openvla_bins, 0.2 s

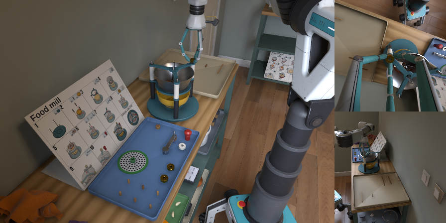R 117 -236 1130, -1 80 61, -60 48 -64, 21, tips 0 -17 199, 14 8 199, -15 8 199. Base. Camera 717, 1 -79 -61

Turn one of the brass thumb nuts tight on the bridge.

128 128 128 128 129 129 9 128 128 128 128 128 128 128 128 128 128 128 128
